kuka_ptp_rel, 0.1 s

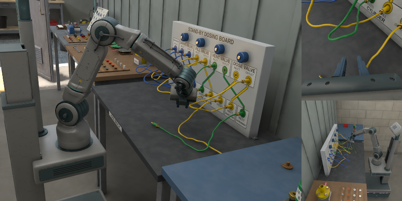R joints 41 19 6 104 42 65 -112, 519 -162 98, 36 52 -77, 82 -57 -1, 28. Torso joints 330. Base. Camera -189 -1175 604, 44 82 -37, 89 -46 4

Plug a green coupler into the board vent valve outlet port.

PTP_REL {A1 0.78, A2 0.40, A3 0.20, A4 0.21, A5 -1.49, A6 2.32, A7 -3.40}
